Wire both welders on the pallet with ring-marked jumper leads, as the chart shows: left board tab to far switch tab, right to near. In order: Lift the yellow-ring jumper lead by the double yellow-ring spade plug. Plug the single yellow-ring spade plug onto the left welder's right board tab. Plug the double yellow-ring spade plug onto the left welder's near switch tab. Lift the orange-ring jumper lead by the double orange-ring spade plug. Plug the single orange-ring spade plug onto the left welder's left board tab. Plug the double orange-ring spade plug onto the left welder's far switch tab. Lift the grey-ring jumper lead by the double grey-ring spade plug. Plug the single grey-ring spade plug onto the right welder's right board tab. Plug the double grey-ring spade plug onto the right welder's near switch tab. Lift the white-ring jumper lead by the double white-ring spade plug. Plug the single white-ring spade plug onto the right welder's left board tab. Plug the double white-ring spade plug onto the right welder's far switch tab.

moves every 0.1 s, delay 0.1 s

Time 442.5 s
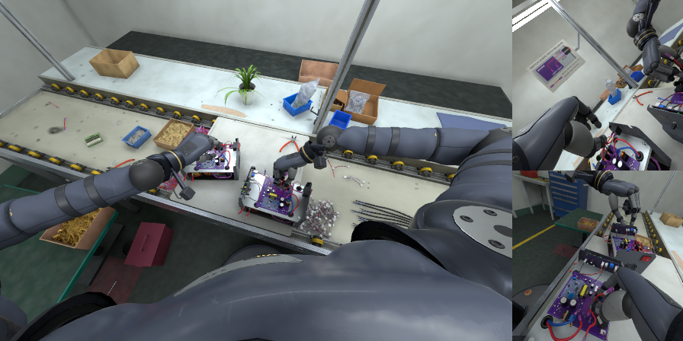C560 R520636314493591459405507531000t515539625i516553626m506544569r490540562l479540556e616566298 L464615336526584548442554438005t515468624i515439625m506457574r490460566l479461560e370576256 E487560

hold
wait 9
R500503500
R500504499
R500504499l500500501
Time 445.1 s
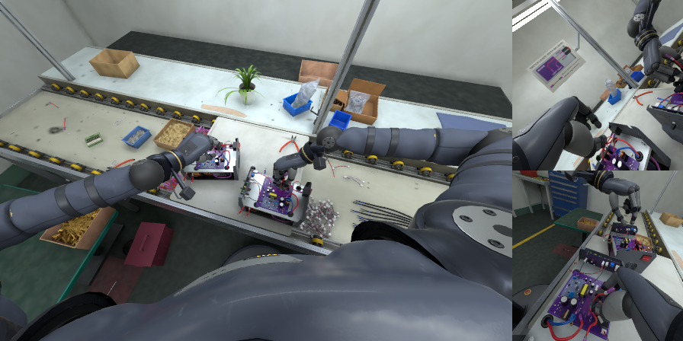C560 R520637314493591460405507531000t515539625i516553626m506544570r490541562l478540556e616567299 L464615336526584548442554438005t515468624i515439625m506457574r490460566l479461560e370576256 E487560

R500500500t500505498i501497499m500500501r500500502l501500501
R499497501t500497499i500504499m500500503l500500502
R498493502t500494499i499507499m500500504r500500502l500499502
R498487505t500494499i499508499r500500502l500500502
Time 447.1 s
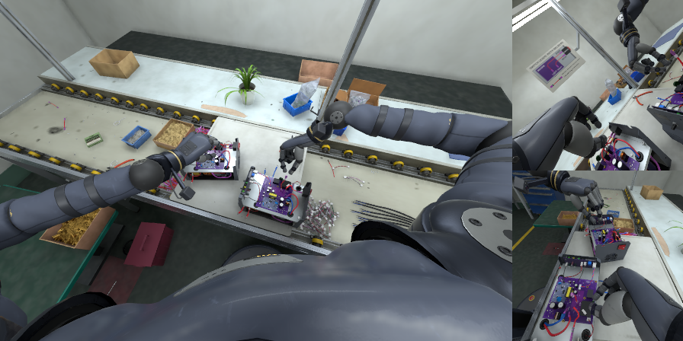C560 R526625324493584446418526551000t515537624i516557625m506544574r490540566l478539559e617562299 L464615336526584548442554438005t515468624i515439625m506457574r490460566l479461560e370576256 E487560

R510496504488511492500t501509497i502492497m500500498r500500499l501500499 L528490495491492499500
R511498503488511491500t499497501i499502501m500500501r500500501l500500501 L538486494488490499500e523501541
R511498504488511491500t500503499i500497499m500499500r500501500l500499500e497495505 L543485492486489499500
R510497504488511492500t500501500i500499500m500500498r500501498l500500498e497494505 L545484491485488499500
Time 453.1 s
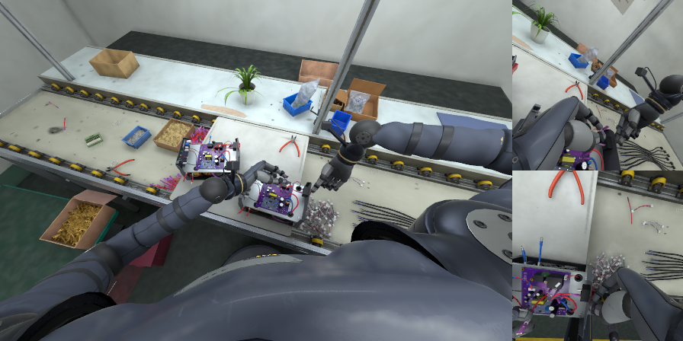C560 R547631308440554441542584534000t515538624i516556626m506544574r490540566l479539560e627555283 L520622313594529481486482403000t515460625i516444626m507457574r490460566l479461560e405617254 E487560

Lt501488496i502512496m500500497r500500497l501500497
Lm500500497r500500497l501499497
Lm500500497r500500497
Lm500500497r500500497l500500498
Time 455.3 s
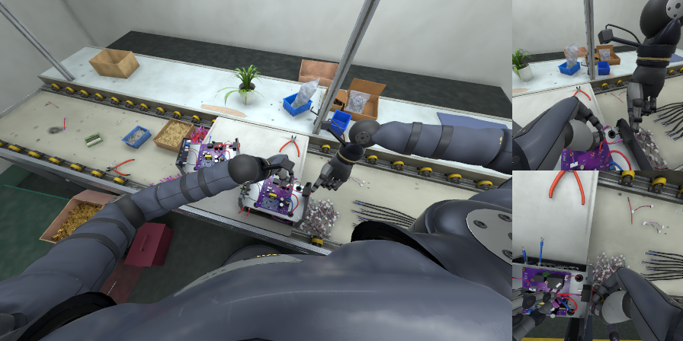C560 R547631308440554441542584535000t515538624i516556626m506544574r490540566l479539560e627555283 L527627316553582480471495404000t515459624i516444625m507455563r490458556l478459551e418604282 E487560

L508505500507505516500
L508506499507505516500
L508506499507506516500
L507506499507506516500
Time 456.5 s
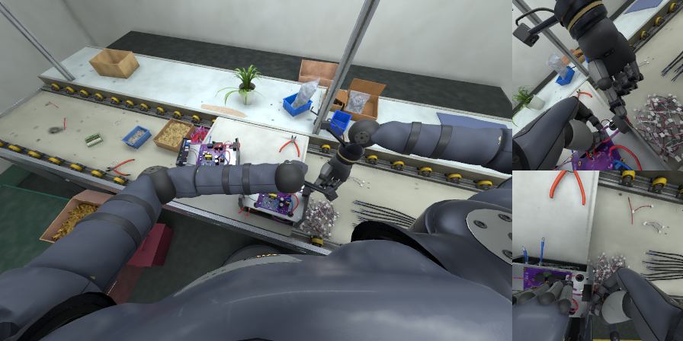C560 R546631309440554441542584535000t515538624i516556626m506544574r490540566l479539560e627555284 L532635315501600497455498411000t515459624i516444625m507455563r490458556l478459551e439594294 E487560

L500503498505499503500e506507496
R499500500 L501505496509498506500e512513491
L502503496509497505500e513513491
L502501497507496503500e510509493
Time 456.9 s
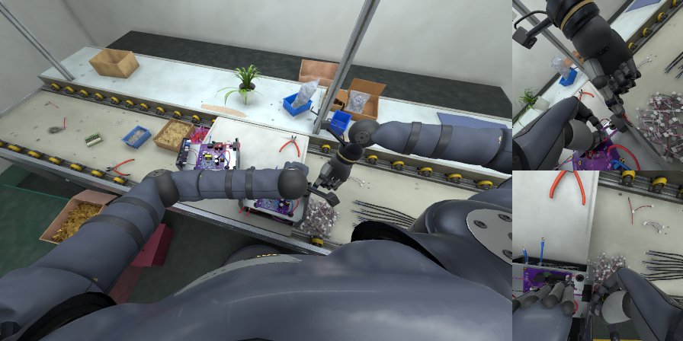C560 R546631308440554441542584534000t515538624i516556626m506544574r490540566l479539560e627555284 L532636315498600502456501410000t515459624i516444625m507455563r490458556l478459551e441597292 E487560

hold
hold
hold
hold
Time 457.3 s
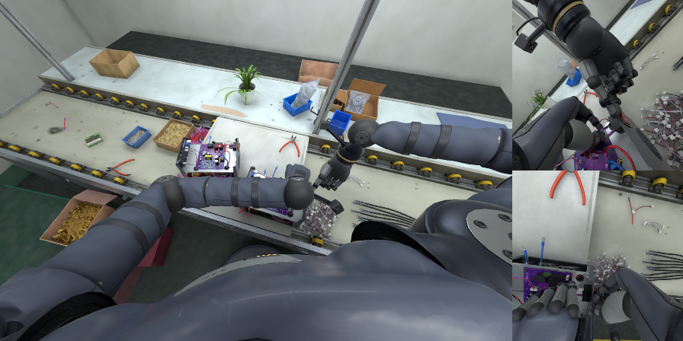C560 R546631309440554441542584534000t515538624i516556626m506544574r490540566l479539560e626555284 L532637314494599510459506409000t515459624i516444625m507455563r490458556l478459551e444599290 E487560

L500499500e500505497
L500499499501499499500e501509493
L501500499501498499500e502510492
L501500499500498499500e503508493
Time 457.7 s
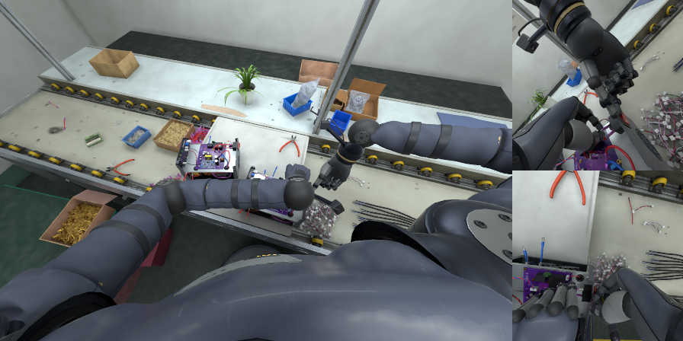C560 R546631309440554441542584534000t515538624i516556626m506544574r490540566l479539560e626555284 L532637314495599510460507409000t515459624i516444625m507455563r490458556l478459551e444601289 E487560

Le502505496
hold
Ri500499500
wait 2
L501500499501499500500
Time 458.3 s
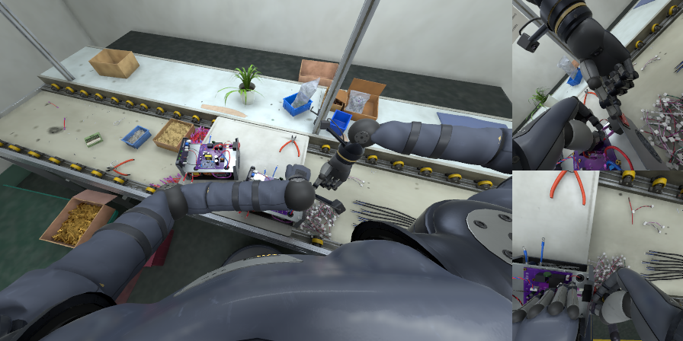C560 R546631309440554441542584534000t515538624i516556626m506544574r490540566l479539560e626555284 L533636314495599510461507408000t515459624i516444625m507455563r490458556l478459551e445603287 E487560

L502500499
L502500498500499500500
L502500498500499500500
hold
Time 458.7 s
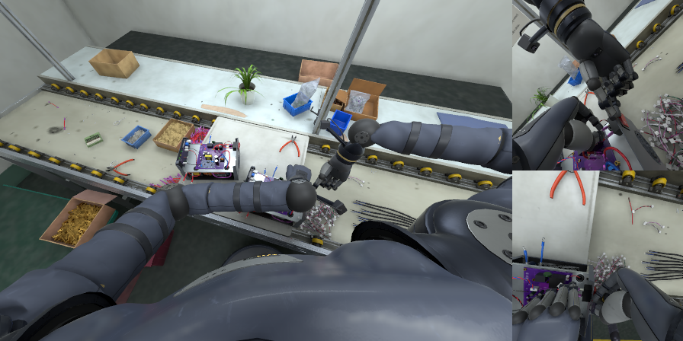C560 R546631309440554441542584534000t515538624i516556626m506544574r490540566l479539560e627555284 L533636314495599511463508408000t514459624i516444625m507455563r490458556l478459551e446603287 E487560

Ri500499499
hold
hold
L501500499499501501500
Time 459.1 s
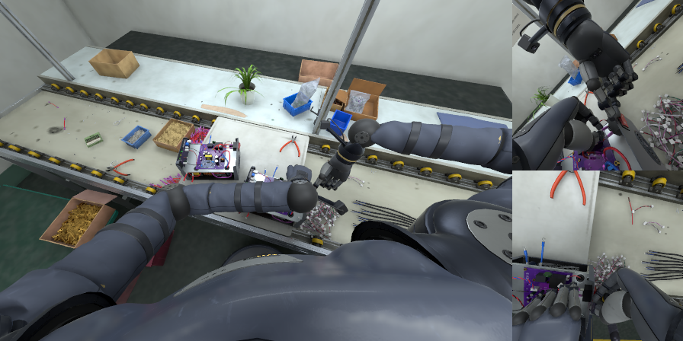C560 R546631309440554441542584534000t515538624i516556625m506544574r490540566l479539560e626555284 L533636314495599511463508407000t514459624i516444626m507455563r490458556l478459551e446603287 E487560

L502500500498502501500
L502500500498502500500
R499500500 L501500499499502500500
hold
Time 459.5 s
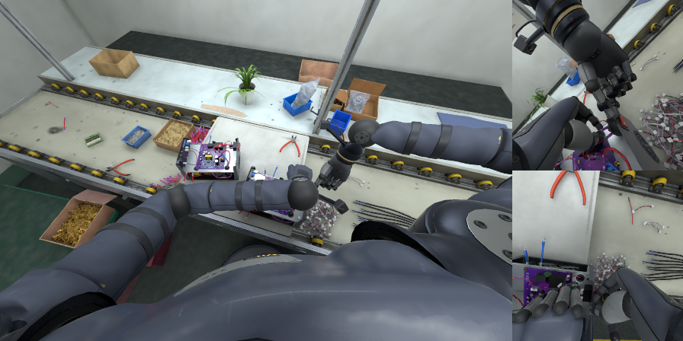C560 R546631309440554441542584534000t515538624i516556625m506544574r490540566l479539560e626555284 L534636314494599509461506408000t513459624i516444626m507455563r490458556l478459551e447603287 E487560

hold
L501500499
L502500499500499499500
hold
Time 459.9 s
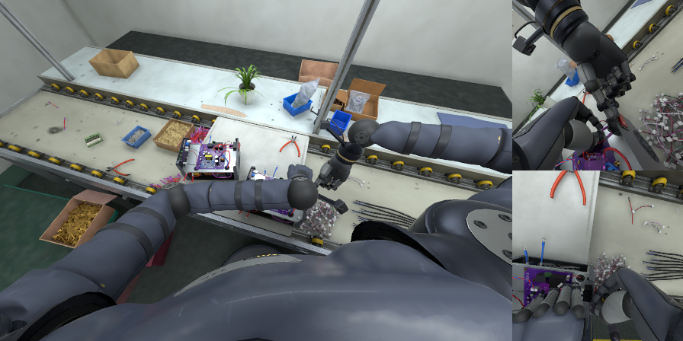C560 R546631309440554441542584534000t515538624i516556625m506544574r490540566l479539560e626555284 L534636314494599509460506408000t513459624i516444626m507455563r490458556l478459551e447603287 E487560

R499499500 L502501498499499499500
hold
Ri500499500 L501500499
R499500500
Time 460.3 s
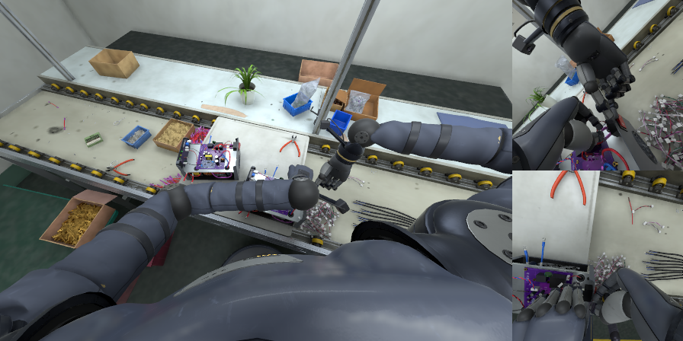C560 R546631309440554441542584534000t515538624i516556625m506544574r490540566l479539560e626555284 L535637313495600508462505408000t512459624i516444625m507455563r490458556l478459551e447603287 E487560

Ri500498500
hold
L501500499
Ri500498500 L502500499
R498500500
hold
Ri500498499 L502500499
hold
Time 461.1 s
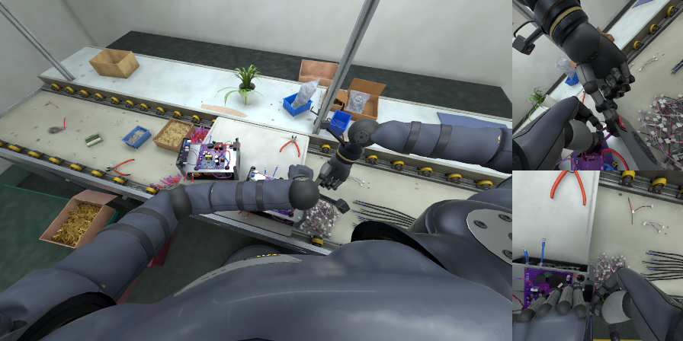C560 R546631309440554441542584534000t515538624i516556626m506544574r490540566l479539560e626555284 L535637313495600508462505408000t512459624i516444625m507455563r490458556l478459551e447603287 E487560

Ri500498499
hold
Lr500499500
L502499500499499500500t504493497i501508497m500500502r500500501l500501501
L502498501498499500500t503502499i500501499m500500504r500501503l501502505
L502497503496498500500t503507500i499495500m500502508r500502508
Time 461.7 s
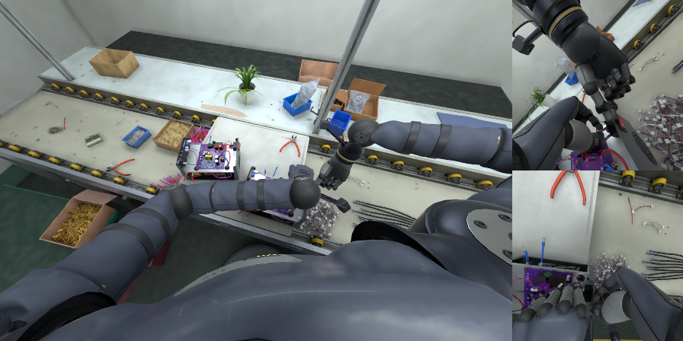C560 R546631309440554441542584534000t515538624i516556626m506544574r490540566l479539560e626555284 L535636313495600507463504407000t512460624i516445625m507455564r490458557l478459552e448603287 E487560

R499500499 L502494503495497501500t503507500i499494500m499501509r500501505l500501504
L501492502493497501500t503506501
Ri500498499 L500490500492496501500t504505501m500500502r500500502l500500502e506489508
Ri500498499 L496492497490495502500t503504501m500500501r500501503e503485512
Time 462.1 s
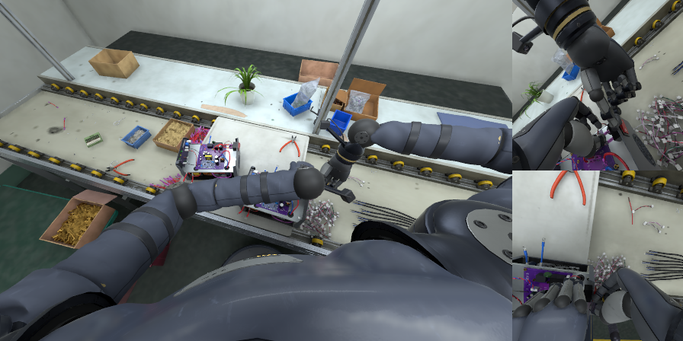C560 R546631308440554441542584534000t515538624i516555626m506544574r490540566l479539560e626555284 L535634314493600497466495406003t514466624i516439625m506457573r490459563l478461557e450602287 E487560

L493495495490495502500t501502500r500500502l500500502e500486511
L492498495491496502500t499499500r500500502l500500502e498490507
L492499495494497501500e497493505
L495499496497498501500t499498500
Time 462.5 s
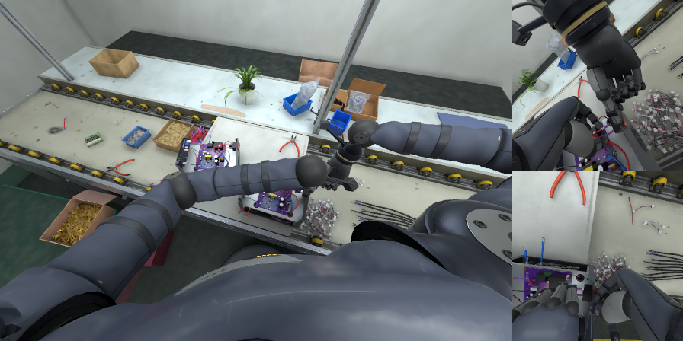C560 R546631308440554441542584534000t515538624i516554625m506544574r490540566l479539560e626555284 L533633312491598484473483405006t516469624i515439625m506457574r490460565l478461559e451597292 E487560

Ri499500500
hold
hold
L498501501e497498502
Ri499500500 L497502501e495495504
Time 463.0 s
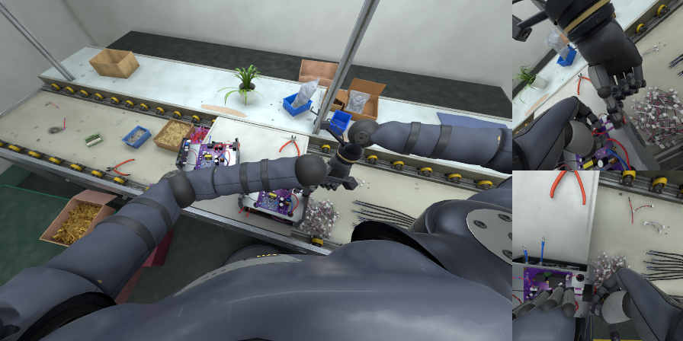C560 R546631308440554441542584534000t515538624i516555625m506544574r490540566l479539560e626555284 L532632311491598482474480405004t515467624i515439625m506457574r490460566l478461560e450596292 E487560

Ri499501500 L498503500e496494504
L500503499e498494504
R500500500 L501502499e499496503
hold
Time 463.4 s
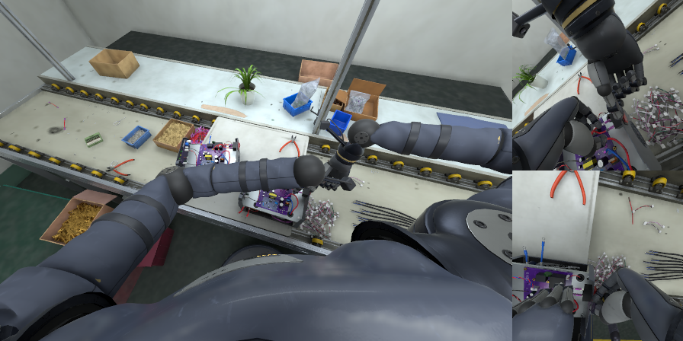C560 R546631308440554441542584534000t515538624i516555625m506544574r490540566l479539560e626555284 L531634311491598482474480405004t515467624i515439625m506457574r490460566l478461560e449593294 E487560

Ri499500501 L500500500
hold
hold
L501500499
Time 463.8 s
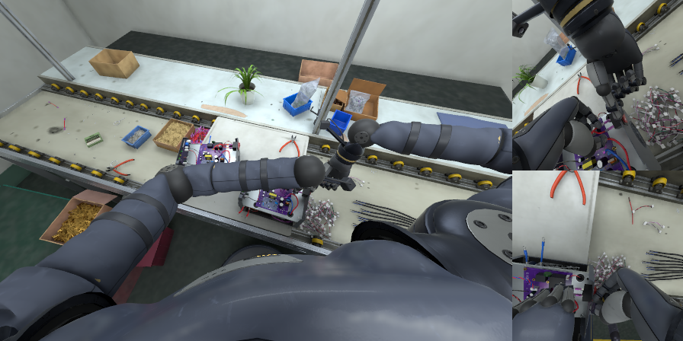C560 R546631309440554441542584534000t515538624i516556626m506544574r490540566l479539560e626555284 L532634311491598482474480405004t515467624i515439625m506457574r490460566l478461560e449593294 E487560

R499500500 L502500499
Ri500500499 L503500499
L503500498i500501500
R499500500i500499499 L503500498500500499500
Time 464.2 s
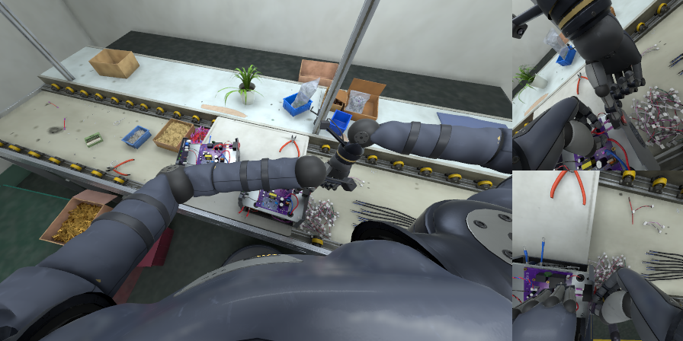C560 R546631309440554441542584534000t515538624i516556626m506544574r490540566l479539560e626555284 L532634311491598482475480405004t515467624i515439625m506457574r490460566l478461560e450593294 E487560

Ri500499499 L502500499i500501500
Ri500498499
Li500502500
hold
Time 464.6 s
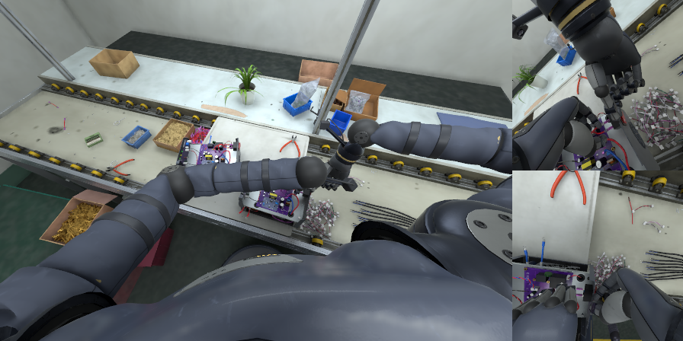C560 R546631308440554441542584534000t515538624i516557625m506544574r490540566l479539560e626555284 L533634311491598482475480405004t515467624i515439625m506457574r490460566l478461560e450593294 E487560

R498499501 L502500498
R497499501i500497499 L503500498
R496499501 L504500497
R496499502 L505500497
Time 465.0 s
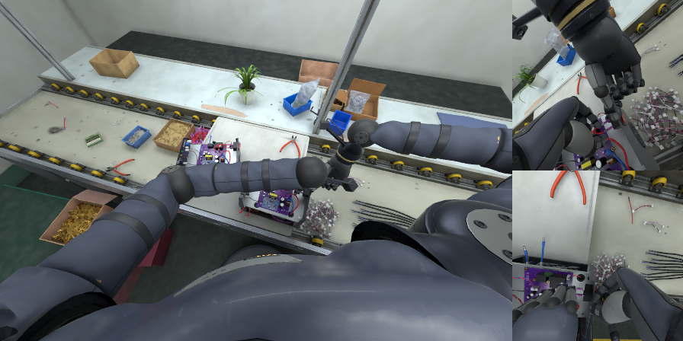C560 R546631308440554441542584534000t515538624i516557625m506544574r490540566l479539560e626555284 L533634310491598482475480405004t515467624i515439626m506457574r490460566l478461560e450593294 E487560

L505500497
Ri500495499 Li501503499
Li501504499
hold
Ri501495499 L505500497
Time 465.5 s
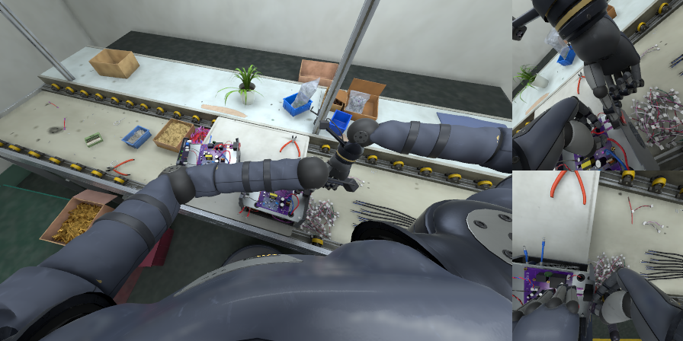C560 R546631309440554441543584534000t515538624i516557626m506544574r490540566l479539560e626555285 L533634310490598482476480405005t515467624i515438626m506457574r490460566l478461560e451593294 E487560

R495499502i501494499 L506500496i501505499
R494499502 L507500495
L508500495
R493500502i501493498 L509499494i501506498
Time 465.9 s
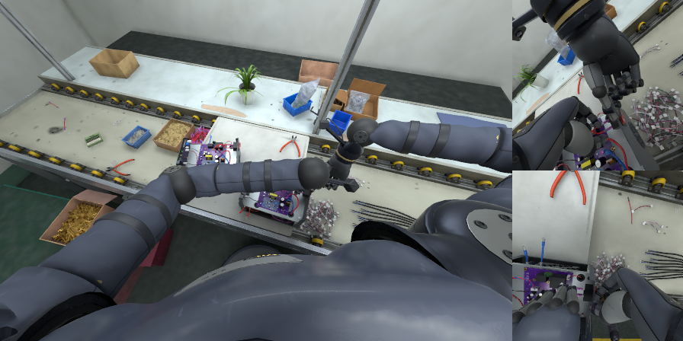C560 R546631309441555441543584534000t515538624i516557626m506544574r490540566l479539560e626555285 L533634310490598482476480405005t515467624i515437626m506457574r490460566l478461560e451593294 E487560

hold
Ri501493497
Li502507498
Ri501492497 L508500495i502508498
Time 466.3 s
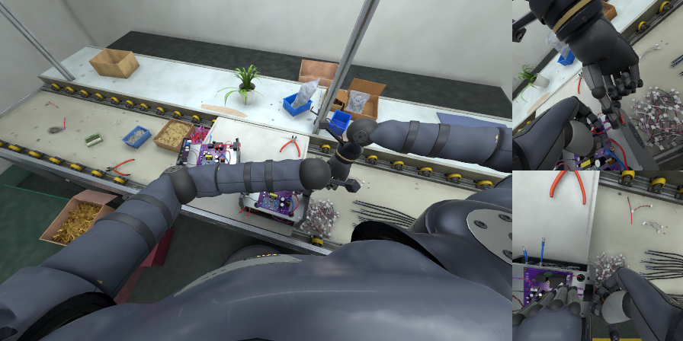C560 R546631309441555441543584534000t515538624i516557626m506544574r490540566l479539560e626555285 L533634310490598483477481405005t515467624i515437626m506456574r490460566l478461560e452593294 E487560

R493499502
R495499502 L506500496
R496499502 L504500497i502509497
R498499501i502491497 L502499499
R500499501i502490497 L501498499
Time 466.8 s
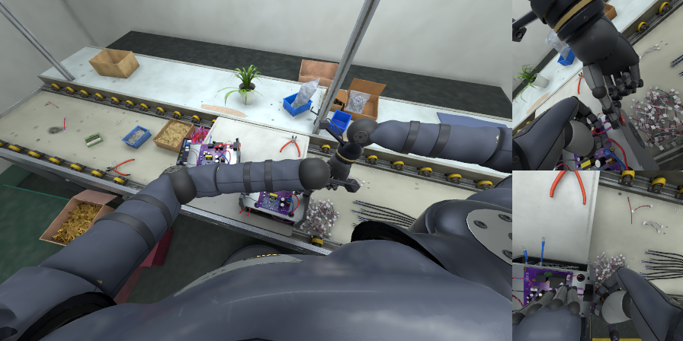C560 R546631308441555441543584534000t515538624i516557626m506544574r490540566l479539560e626555285 L533634310490598482476481405005t515467624i515438626m506456574r490460566l478461560e451593294 E487560

R500498500 L500495499
R501496500 L500491499
R503491500 L498483499i500500501e498486508
R505488501i499502500 L497478500i499495502e497479513
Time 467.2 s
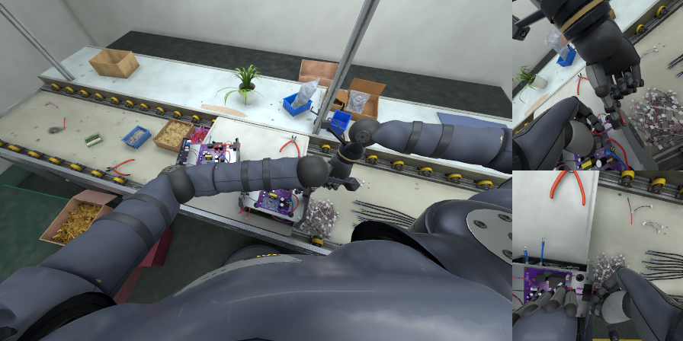C560 R546630309440554441542584534000t515538624i517550624m506544574r490540566l479539560e627555283 L533632310491598482475480405001t515467624i517446623m506457574r490460566l478461560e450593294 E487560

R503491501i499505502 L497485501i499494502e498485509
Ri499505502 L499495500i499496501
hold
hold
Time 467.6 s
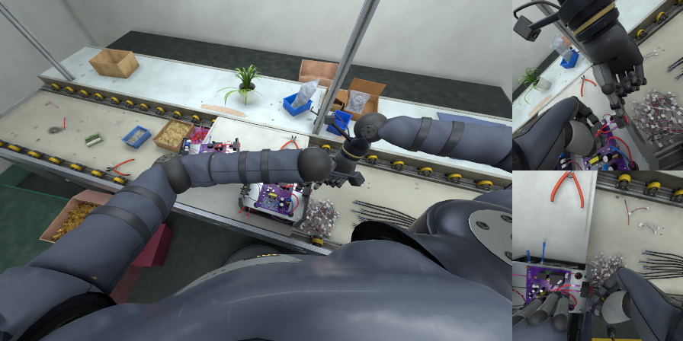C560 R548626309440554441542584535000t515538624i516554625m506544574r490540566l479539560e628553281 L532626310491598482474480405003t515467624i516441625m506457574r490460566l478461560e450587298 E487560

R502486503500500499500t500496500i500504500 L492486502500500498500t500504500i499496500e488486508
R505472508500500498500t500488500i499513500 L482472504501500494500t500512500i499487500e473471515
R508467515499500497500t500481500i499519500 L469467506502500490500t500517500i499483500e453464515
R510468519498499496500 L459468507501500487500t500513500i500487500e439469507
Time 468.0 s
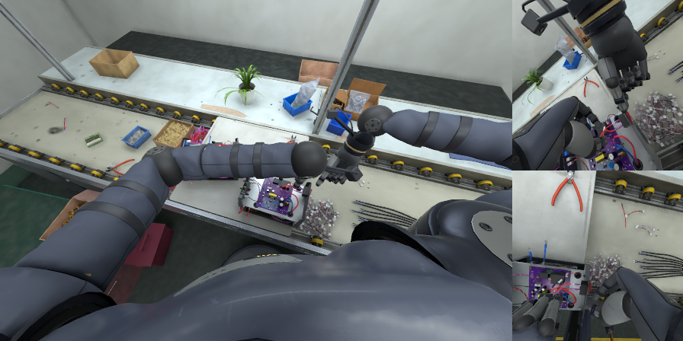C560 R549620311440555442543583535003t515534624i516560626m506544574r490540566l479539560e628552280 L529620311495598483474482405010t515471624i515436625m506456574r490460566l478461560e444581301 E487560

R511473521498499495500 L456472509501500486500
R511479520498500495500 L459479509502500487500
R509486515499500497500 L468487506501500490500
R506492510499500498500 L479492503500500493500e469510485
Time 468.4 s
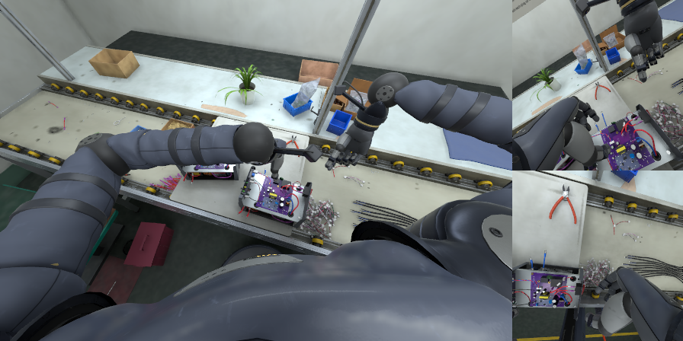C560 R554608319444558440549581532025t515519624i515575626m506544574r490540566l479539560e627551283 L512608315515598486471491405029t515484624i515423625m506457574r490460566l478461560e418573300 E487560

R504497504 L490496502500500496500e485509490
R502499501
hold
hold
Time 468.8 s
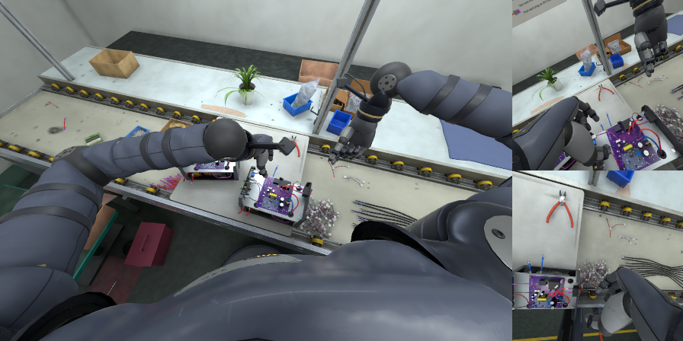C560 R556606322445558439550580532026t515518624i515575626m506544574r490540566l479539560e626551285 L506605316522597486470493405030t515484624i515423625m506457574r490460566l478461560e409576296 E487560

hold
hold
hold
hold
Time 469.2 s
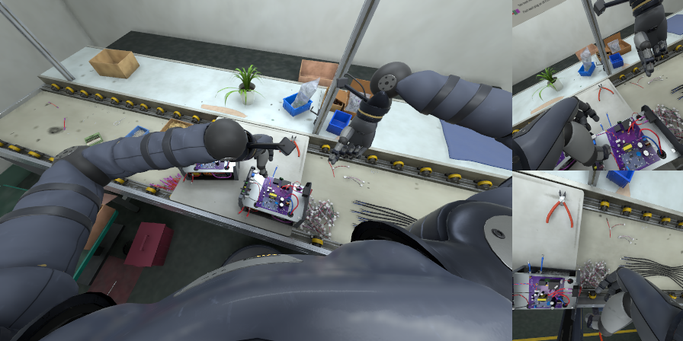C560 R556606322445558439550580532026t515518624i515575626m506544574r490540566l479539560e626551285 L506606316522597486470493405030t515484624i515423625m506457574r490460566l478461560e409576296 E487560

hold
hold
hold
hold
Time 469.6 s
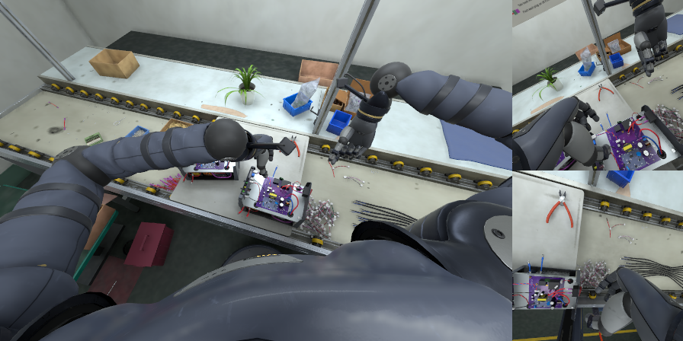C560 R556606322445558439550580532026t515518624i515575626m506544574r490540566l479539560e626551285 L506606316522597486470493405030t515484624i515423625m506457574r490460566l478461560e409576296 E487560

done
